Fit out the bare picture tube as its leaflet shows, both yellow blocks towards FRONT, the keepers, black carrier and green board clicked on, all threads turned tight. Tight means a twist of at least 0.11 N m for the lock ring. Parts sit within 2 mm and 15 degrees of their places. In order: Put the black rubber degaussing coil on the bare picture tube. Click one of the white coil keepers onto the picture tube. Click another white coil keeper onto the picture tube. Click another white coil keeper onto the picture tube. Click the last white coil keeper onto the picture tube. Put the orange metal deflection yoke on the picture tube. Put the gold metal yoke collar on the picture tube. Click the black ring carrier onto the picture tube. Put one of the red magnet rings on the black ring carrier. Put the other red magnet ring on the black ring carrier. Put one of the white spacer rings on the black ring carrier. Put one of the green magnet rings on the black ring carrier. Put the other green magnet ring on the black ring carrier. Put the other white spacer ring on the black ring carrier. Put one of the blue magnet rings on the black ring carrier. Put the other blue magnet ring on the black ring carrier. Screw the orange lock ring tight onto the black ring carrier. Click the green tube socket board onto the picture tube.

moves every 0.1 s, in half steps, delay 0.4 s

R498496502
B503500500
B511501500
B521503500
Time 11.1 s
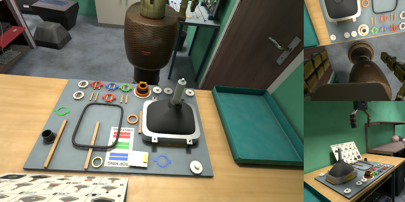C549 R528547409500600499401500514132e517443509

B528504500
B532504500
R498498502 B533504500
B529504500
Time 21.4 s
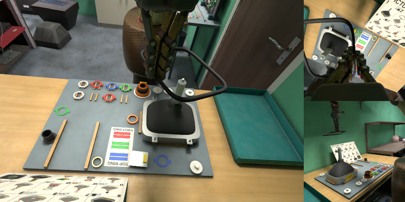C549 R512550324499600500409499459006e514468432

R490584571502530500500
R489592559502528500500
R492598537502524498500
R495598518502516498500
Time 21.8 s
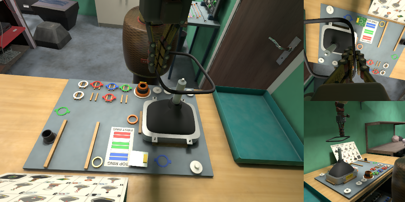C549 R513564343500600499402500480006e514460445

R496590508500508500500
R498576504500502500500
R498550504
R498530504
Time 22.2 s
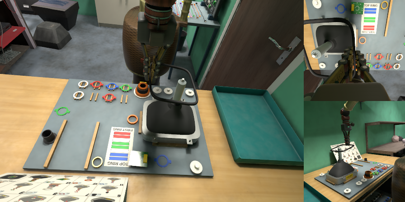C549 R512585353500600500400500500006e513463443

R498510504
R498500502
hold
hold
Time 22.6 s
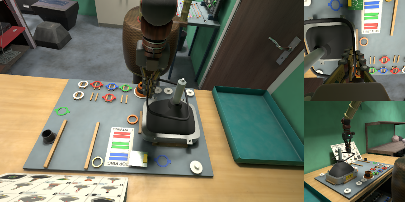C549 R511600354499600501400499502006e513468438

R498496502500500498500
R498498502
R498508502
R496524502498500498500
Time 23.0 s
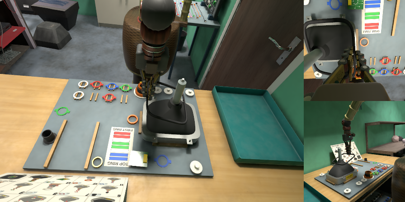C549 R511602354499600500400499502006e513469438

R494546504
R494560504
R496562504
R498552502
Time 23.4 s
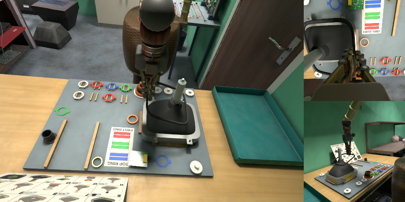C549 R511603353500600500400500502007e513470437

R500542504
R500534504
R500528504
R500522502
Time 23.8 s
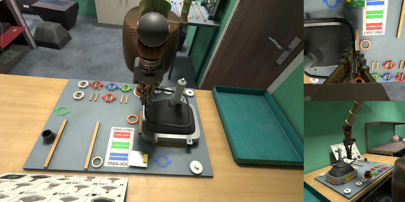C549 R511616354501600500400501502007e512476431

R502516502
R502512502500498500507
R500504502
hold
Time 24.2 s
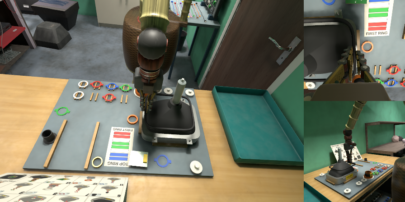C549 R511624354501600500400501502007e513480428

hold
hold
hold
hold
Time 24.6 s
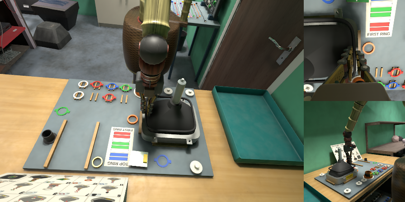C549 R512627354500600500400500501008e513481427

hold
R500492502
R500486502
R498482502
